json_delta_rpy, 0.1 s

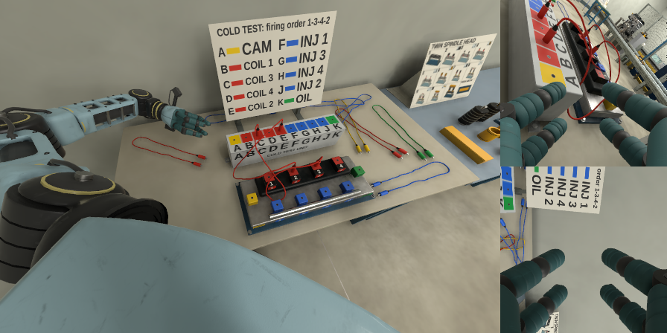R 510 -289 1238, 70 69 -21, 8 21 97, 30, tips 19 -23 131, 19 23 131, -19 23 131, -19 -23 131. L 417 345 979, 10 -97 -23, -74 -23 64, 29, tips 19 23 131, 19 -23 131, -19 -23 131, -19 23 131. Base. Head 25 58. Camera 115 29 1391, 48 22 -85, 42 -91 0

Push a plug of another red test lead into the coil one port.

{"left": {"position": {"x": -6.1, "y": 4.8, "z": -8.7}, "rotation": {"roll": 0.9, "pitch": -3.9, "yaw": -0.9}, "grip": 0.27}}
